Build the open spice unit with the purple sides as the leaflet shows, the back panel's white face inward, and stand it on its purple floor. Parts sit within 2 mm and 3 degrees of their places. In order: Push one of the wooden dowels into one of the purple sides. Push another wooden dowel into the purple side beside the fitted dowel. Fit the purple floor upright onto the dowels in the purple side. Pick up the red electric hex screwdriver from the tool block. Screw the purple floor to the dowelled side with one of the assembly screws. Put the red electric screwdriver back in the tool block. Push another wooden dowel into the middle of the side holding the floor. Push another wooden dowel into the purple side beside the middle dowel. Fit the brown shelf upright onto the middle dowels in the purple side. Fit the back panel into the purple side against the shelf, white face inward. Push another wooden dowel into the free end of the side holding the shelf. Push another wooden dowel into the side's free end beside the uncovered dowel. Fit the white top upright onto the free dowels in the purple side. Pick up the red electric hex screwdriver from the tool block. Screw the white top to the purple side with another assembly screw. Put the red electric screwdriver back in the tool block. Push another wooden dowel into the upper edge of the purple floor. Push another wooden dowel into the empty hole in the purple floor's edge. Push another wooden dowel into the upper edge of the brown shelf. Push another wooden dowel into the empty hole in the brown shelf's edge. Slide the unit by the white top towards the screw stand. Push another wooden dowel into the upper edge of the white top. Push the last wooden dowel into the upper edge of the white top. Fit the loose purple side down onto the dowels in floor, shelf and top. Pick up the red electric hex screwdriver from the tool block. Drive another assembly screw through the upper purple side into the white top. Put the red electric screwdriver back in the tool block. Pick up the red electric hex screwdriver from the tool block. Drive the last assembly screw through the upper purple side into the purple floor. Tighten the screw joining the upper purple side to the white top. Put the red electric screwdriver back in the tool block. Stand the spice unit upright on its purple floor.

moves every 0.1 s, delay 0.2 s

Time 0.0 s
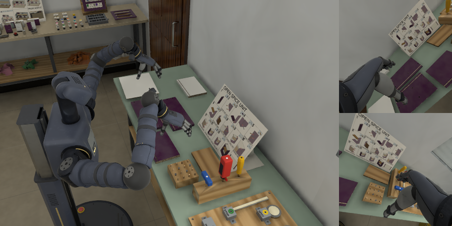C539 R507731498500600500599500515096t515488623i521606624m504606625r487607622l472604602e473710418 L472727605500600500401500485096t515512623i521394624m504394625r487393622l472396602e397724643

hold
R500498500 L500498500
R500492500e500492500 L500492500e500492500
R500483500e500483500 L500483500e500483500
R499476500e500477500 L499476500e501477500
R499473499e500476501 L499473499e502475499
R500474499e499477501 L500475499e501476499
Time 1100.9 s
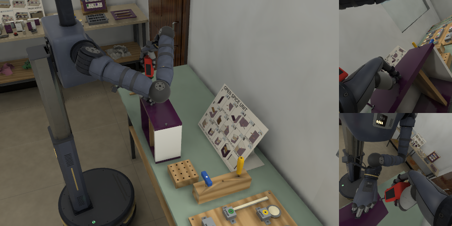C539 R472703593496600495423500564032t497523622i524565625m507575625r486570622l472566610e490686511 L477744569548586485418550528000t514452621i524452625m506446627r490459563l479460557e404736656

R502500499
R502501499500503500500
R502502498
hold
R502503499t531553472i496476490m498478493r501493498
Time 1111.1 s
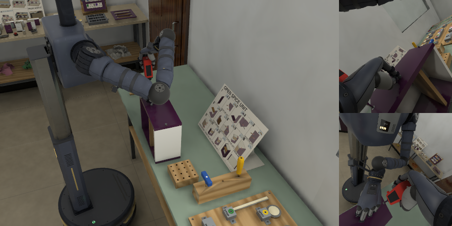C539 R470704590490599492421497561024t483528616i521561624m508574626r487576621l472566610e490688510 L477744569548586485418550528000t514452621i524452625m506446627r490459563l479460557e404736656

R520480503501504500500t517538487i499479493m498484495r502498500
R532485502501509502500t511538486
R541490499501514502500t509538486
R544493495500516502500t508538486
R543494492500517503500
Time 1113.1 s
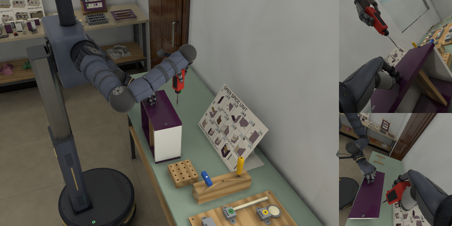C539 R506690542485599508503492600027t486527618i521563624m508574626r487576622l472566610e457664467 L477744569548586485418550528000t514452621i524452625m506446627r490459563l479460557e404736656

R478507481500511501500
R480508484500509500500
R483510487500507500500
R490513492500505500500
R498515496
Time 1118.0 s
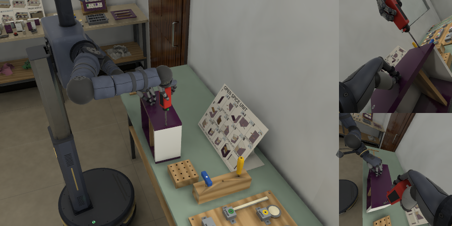C539 R491703528487599511527493596020t482532615i523560623m511575626r488577622l472566610e427650459 L477744569548586485418551528000t514452621i524452625m506445627r490459563l479460557e404736656

R503514497
R503514497498503503500
R503515497
R504516497
R503517496l501498499
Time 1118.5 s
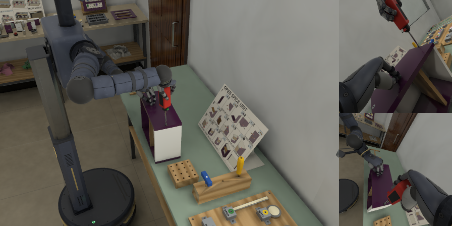C539 R490703528486599510525494597020t481532614i521559623m510575626r487577622l472566610e428650459 L476744569548586485418551528000t514452621i524452625m507444628r490459563l479460557e404736656

R503518496
R503519496498504504500
hold
hold
hold
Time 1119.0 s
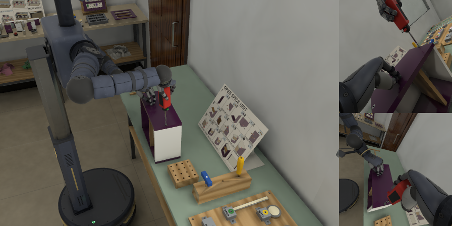C539 R490703528486599510526494596019t480532614i521559623m510574626r487577621l472566609e428650459 L476744569548586485419551528000t514452621i524451625m507444628r490459563l479460557e404736656

hold
hold
hold
hold
hold
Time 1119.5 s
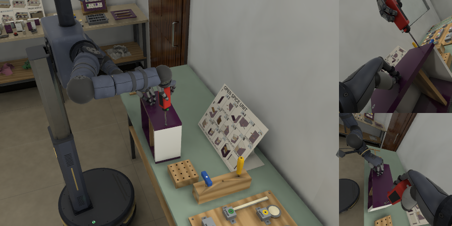C539 R490703528486599509526495596019t480532613i521559623m510574626r487577621l472566609e428650459 L476744569548586485418551528000t514452621i524451625m507444628r490459563l479460557e404736656

hold
hold
hold
hold
hold
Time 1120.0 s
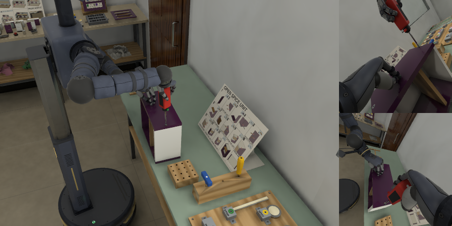C539 R490703528486599509526495597019t480532613i521559623m510574626r487577622l472566609e428650459 L476744569548586485418551528000t514452621i524451625m507444628r490459563l479460557e404736656

hold
hold
hold
hold
hold
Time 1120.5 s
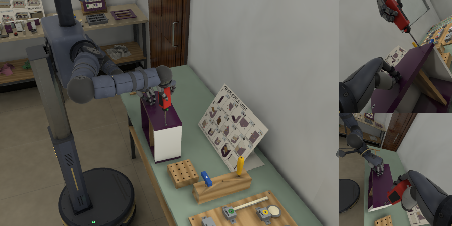C539 R490704528485598509526495597019t480532613i521559623m510574626r487577622l472566609e428650459 L476744569548586485418551528000t514452621i524451625m507444628r490459563l479460557e404736656

hold
hold
hold
hold
hold
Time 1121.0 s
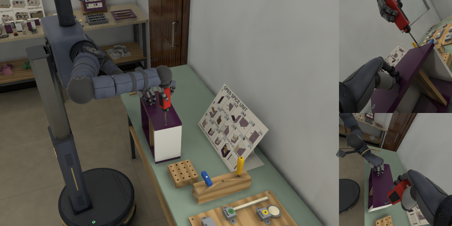C539 R490704528485598509525495597019t480532613i521559623m510574626r487577621l472566609e428650459 L476744569548586485418551528000t514452621i524451625m507444628r490459563l479460557e404736656

hold
hold
hold
hold
hold
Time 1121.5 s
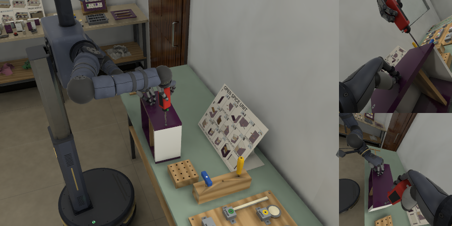C539 R490704528485598509526495597019t480532613i521559623m510574626r487577622l472566609e428650459 L476744569548586485418551528000t514452621i524451625m507444628r490459563l479460557e404736656

hold
hold
hold
hold
hold
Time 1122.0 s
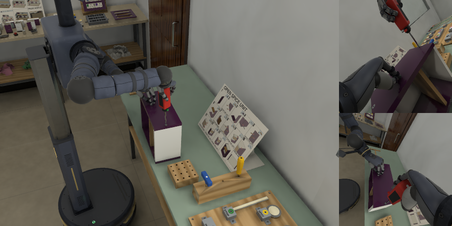C539 R490704528485598509525495597019t480532613i521559623m510574626r487577621l472566609e428650459 L476744569548586485418551528000t514452621i524451625m507444628r490459563l479460557e404736656

hold
R504516495
R504517495
R503518495498504503500
hold
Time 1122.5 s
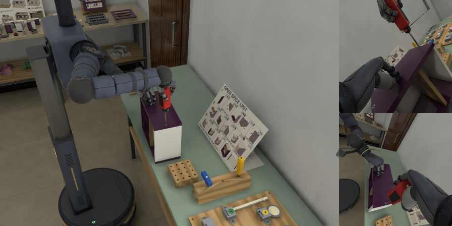C539 R490704528485598509525495597019t480532613i521559623m510574626r487577622l472566609e428650459 L476744569548586485418551528000t514452621i524451625m507444628r490459563l479460557e404736656

R504519496
R505519495498504504500
R505520495
R504521495
R504521495
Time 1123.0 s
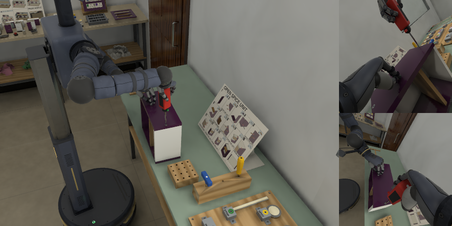C539 R490704528485598509525495597019t480532613i521559623m510574626r487577621l472566609e429650459 L476744569548586485418551528000t514452621i524451625m507444628r490459563l479460557e404736656

hold
hold
hold
hold
hold
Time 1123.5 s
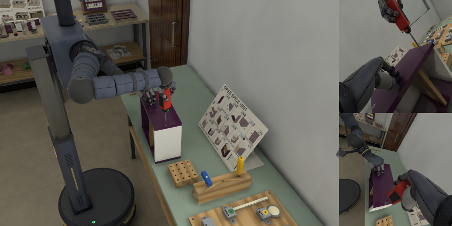C539 R490705528484598510525495597019t480532613i521559623m510574626r487577621l472566609e429650459 L476744569548586485419551528000t514452621i524451625m507443628r490459563l479460557e404736656

hold
hold
R504516496498504503500
R503513497498503503500
R503510497499502502500
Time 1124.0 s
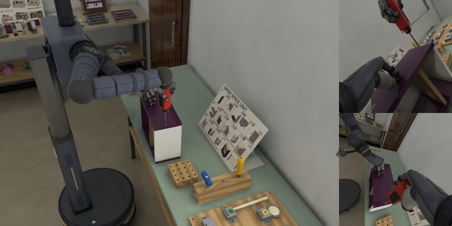C539 R490705528484598509525495597019t480532613i521559623m510574626r487577622l472566609e429650459 L476744569548586485419551528000t514452621i524451625m507444628r490459563l479460557e404736656

R502506498499502501500
R501503499499503501500
R501500499500503500500
hold
hold
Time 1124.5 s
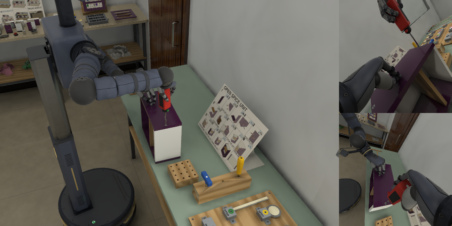C539 R490704528484598509522495597019t480532613i521559623m510574626r487577622l472566609e429650459 L477744569548586485418550528000t513452621i524452625m506445627r490459563l479460557e404736656

hold
R502502500499505500500
R502504499499505501500
R502506498
R503508498499505501500
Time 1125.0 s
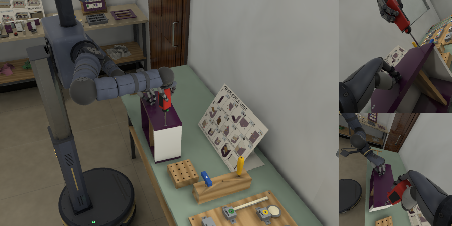C539 R490704528483598509522495597019t480532613i521559623m510575626r487577622l472566609e429650459 L477744569548586485418550528000t513452621i524452625m506445627r490459563l479460557e404736656

R503510497498505501500
R503511497
R503513496498505502500
R504515496
R504517495
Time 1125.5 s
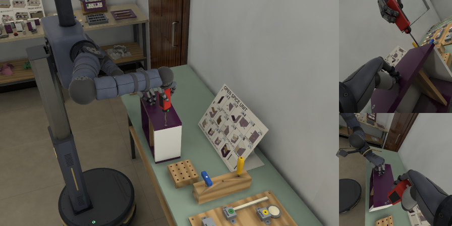C539 R490705528483598509524495597019t480532613i521559623m510575626r487577622l472566609e429650459 L477744569548586485418551528000t513452621i524452625m507445627r490459563l479460557e404736656

R504519495498505503500
R505520494
R505522494497506504500t538542485i499480491m494476493 L504514500
hold
hold
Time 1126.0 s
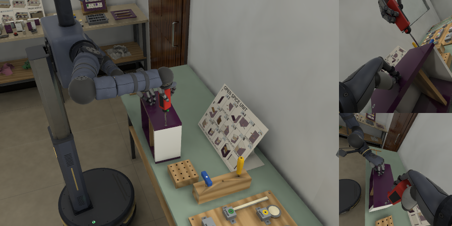C539 R490705528484598509524495597018t479533613i521558623m510574626r487577622l472567609e430650459 L476744569549586485419551528000t513452621i524452625m507443628r490459563l479460557e404736656

hold
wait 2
R505518494498504503500t538540489i500482492m495478493
R504515495498503503500t538537491i500484493m495479494r501494499
R504511496498503503500t538536492i500485494
R503508498499503502500t537535493i499486494m494480494
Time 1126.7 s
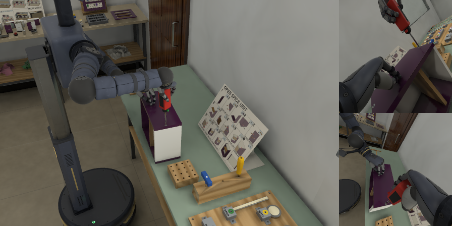C539 R490705528484598510524494597018t478532612i521558623m510574626r487577622l471567609e430650459 L476744569549586485419551528000t513452621i524452625m507443628r490459563l479460557e404736656

R502504499499503501500t537535493
R501502499499503501500t537534493i499486494l501498500
R502501500500503501500
Rt536534493m495480494r500495499
Rt536534494i498487495
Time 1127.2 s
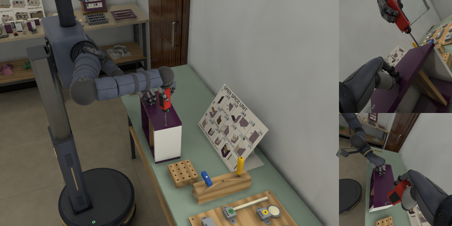C539 R490704528483598509522495597019t479531614i522558623m509574627r487577622l471566609e429651459 L477744569548586485418550528000t513452621i524452625m506445627r490459563l479460557e404736656

R501502499
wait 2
R502496499500502500500t536532495i499488495m495482494
R502490499500501500500t535528498i499490496m495483495r501496500
R502481500500502500500t535526499i499491496m495484495
R504474499t535525500i499492497
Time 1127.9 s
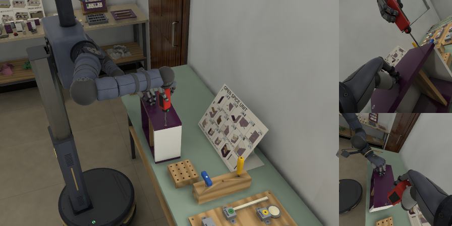C539 R490704528482598509521495598020t480530614i521558624m509574627r487576622l471566609e430651459 L477744569548586485418550528000t513452621i524453625m506445627r490459563l479460557e404736656

R511477494500508499500t528527497
R521491487500514500500t515529493m499485495l500499500
R531501482500518500500t507530492i499482494
R534506480500519500500t504529492m500486496
R534508480501519500500
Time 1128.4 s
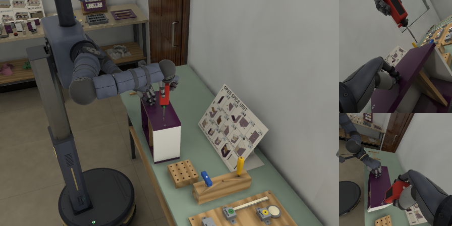C539 R494695525483598511530494595034t501522623i522568626m505574628r486572621l472565609e429650459 L477744569548586485418550528000t513452621i524452625m506446627r490459563l479460557e404736656

R533508480501519500500t508528493i498484495l500499500
R533508480500519500500i498486496r501500500
R533507480500519500500t510527494
R534507480500519500500
R534507480500519500500
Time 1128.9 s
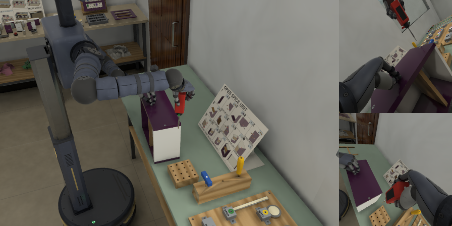C539 R511699515488598518562494578032t495523622i522566626m506575628r487574622l472563609e431650460 L477744569548586485418550528000t513452621i524452625m506446627r490459563l479460557e404736656

R533507480500519500500
R533507480500520500500t511526495m500487497r502499500l500499500
R533508481500520499500
R533507481500519499500
R533507481500519500500
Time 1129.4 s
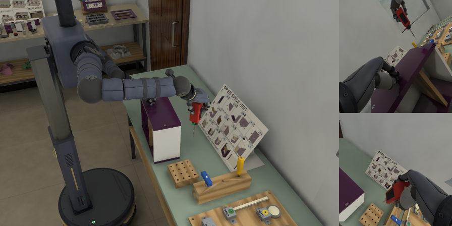C539 R529702505494597522586494551032t494523622i522566626m506575628r487574622l472563609e436650461 L477744569548586485418550528000t513452621i524452625m506446627r490459563l479460557e404736656

R533507481501519500500
R534507480501519500500
R534508480500519500500
R533510481500519500500
R531513482500519500500
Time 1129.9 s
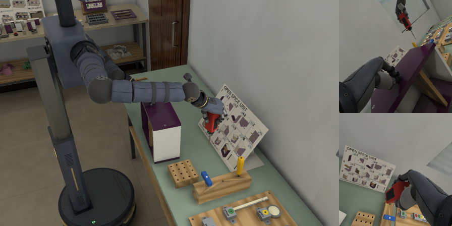C539 R546706494502597524598493518032t494523622i522566626m506575628r488574622l472562609e444652463 L477744569548586485418550528000t513452621i524452625m506446627r490459563l479460557e404736656

R528519484500516500500
R523524487500513500500
R516528492499509500500
R510529495499505500500
R506529497499503500500
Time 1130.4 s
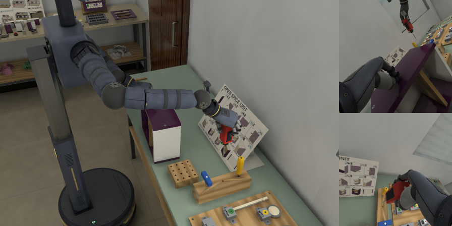C539 R561715486509597523599494487032t494523622i522566626m506575628r488575622l472562609e454661466 L477744569548586485418550528000t513452621i524452625m506446627r490459563l479460557e404736656

R504528499
R502528500500500500500
R501528500
R501528500
R501526500
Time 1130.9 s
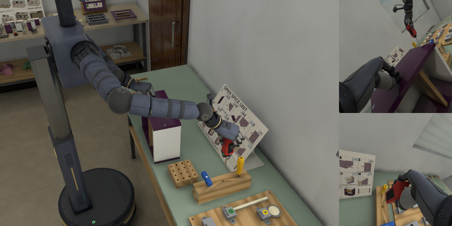C539 R564730484511597522598493482032t494523622i522566626m506575628r488575622l472562609e458667468 L477744569548586485418550528000t513452621i524452625m506446627r490459563l479460557e404736656

R502516500
hold
Ri499487496m499486496
hold
hold
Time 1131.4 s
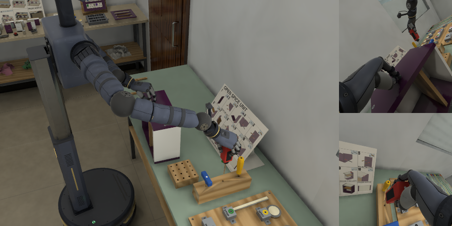C539 R563740484511597522598493482032t494523622i522566626m506575628r488575622l472562609e459671469 L477744569548586485418550528000t513452621i524452625m506446627r490459563l479460557e404736656

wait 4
R502501499499507501500t510528494i498486496l501499500
R502501499499515502500
R503501499500518501500
R504501499500518501500
R504501499499518501500
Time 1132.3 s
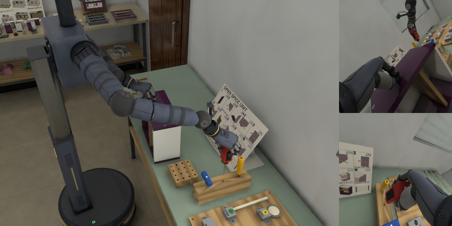C539 R563740484511597520596495472032t494523621i523565626m507575628r488575622l473561609e459671469 L477744569548586485418550528000t513452621i524452625m506446627r490459563l479460557e404736656

R504501499499518501500
R504501498499518501500
R503501499499518502500
R503500499499518502500
R503500499499518501500
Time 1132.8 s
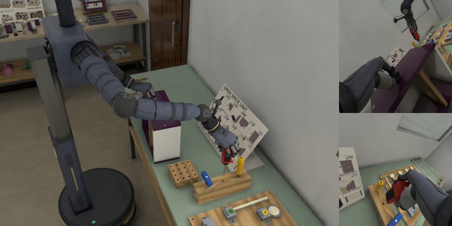C539 R565740483516598515583495445031t493523621i523565626m507575628r488575622l473561609e461675471 L477744569548586485418550528000t513452621i524452625m506446627r490459563l479460557e404736656

R503501499499518501500
R504501499500518502500
R504502499500518502500
R504502499499517502500
R504501499499517501500
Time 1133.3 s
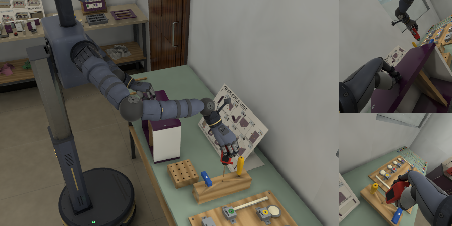C539 R566740482518598508557496418031t493523621i523565626m507575628r488575622l473561609e466682475 L477744569548586485418550528000t513452621i524452625m506446627r490459563l479460557e404736656

R504501498499518501500
R503502498499518502500
R503503499499517502500
R503507500499511501500
R502511500
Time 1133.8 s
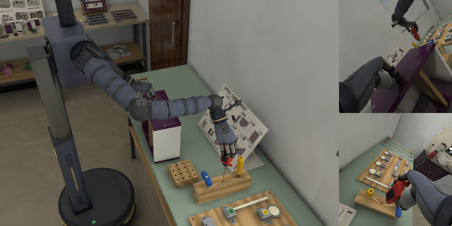C539 R567741481517599502530496405031t493523621i522565626m507575628r488575622l473561609e474689484 L477744569548586485418550528000t513452621i524452625m506446627r490459563l479460557e404736656

R502508500500501500500
hold
hold
R501500500
hold
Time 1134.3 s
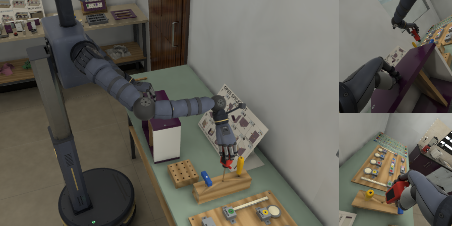C539 R567744481516599499517496402031t493523621i522565626m507575628r488575622l473561609e476691488 L477744569548586485418550528000t513452621i524452625m506446627r490459563l479460557e404736656

R501501500500500501500
R502501500
hold
R502500500
hold
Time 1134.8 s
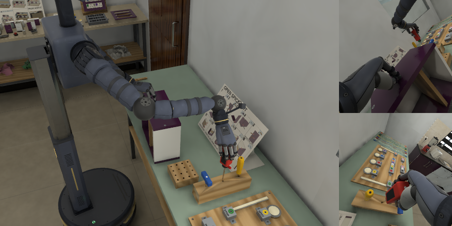C539 R567744481516599499517496402031t493523621i522565626m507575628r488575622l473561609e476691489 L477744569548586485418550528000t513452621i524452625m506446627r490459563l479460557e404736656

hold
R502502499
R503504499
R503505499
R502505500
R501505500
R502505500
R502505499
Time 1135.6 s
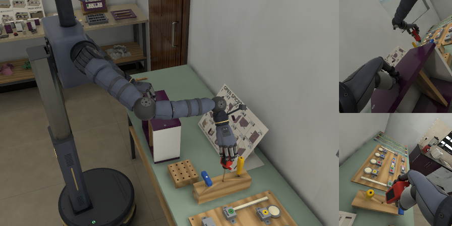C539 R567746480516599499517496402031t493523621i522565626m507575628r488575622l473561609e477692489 L477744569548586485418550528000t513452621i524452625m506446627r490459563l479460557e404736656

R502505500
R501505500
R501505500
R501505500
R502505500
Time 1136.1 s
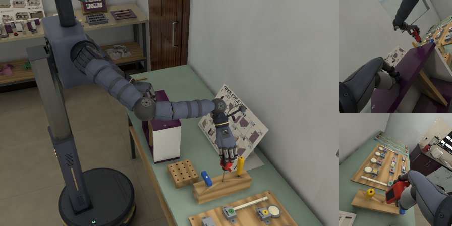C539 R567749480516599499517496402031t493523621i522565626m507575628r488575622l473561609e477693490 L477744569548586485418550528000t513452621i524452625m506446627r490459563l479460557e404736656

R502505500
R502504500
hold
hold
hold
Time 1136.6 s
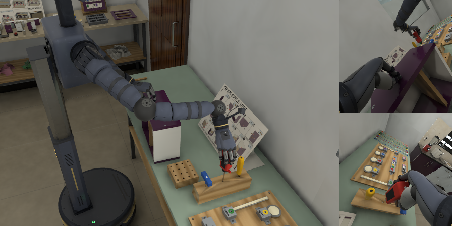C539 R567751480516599499517496402031t493523621i522565626m507575628r488575622l473561609e477694490 L477744569548586485418550528000t513452621i524452625m506446627r490459563l479460557e404736656

R501503500
R501505500
R502505501
R502505501
R502505500
R501504499
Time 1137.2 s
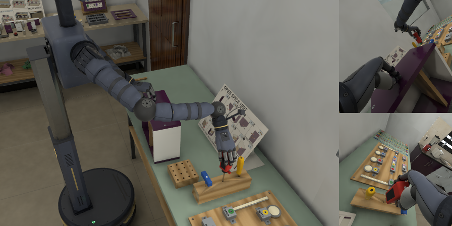C539 R567752480516599499517496402031t493523621i522565626m507575628r488575622l473561609e477695491 L477744569548586485418550528000t513452621i524452625m506446627r490459563l479460557e404736656

R501503500
hold
hold
hold
R502507500
